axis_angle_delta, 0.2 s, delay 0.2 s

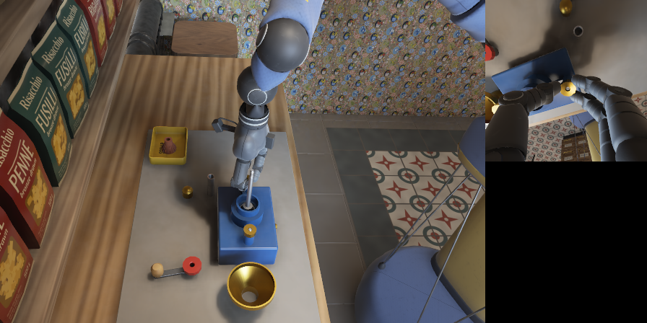R 773 -221 133, 1 0 -100, -66 -75 -1, 15, tips 0 -19 175, 15 18 176, -15 18 176. Camera 1049 344 843, -29 -63 -72, -93 36 7

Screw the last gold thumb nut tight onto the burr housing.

position: 0.1 -0.1 0.0; rotation: 0.00 0.00 -1.00 31.7; gripper: 0.0; thumb: 0.0 3.5 -1.9; index: 0.0 -2.6 -1.2; middle: 0.0 -2.7 -1.2
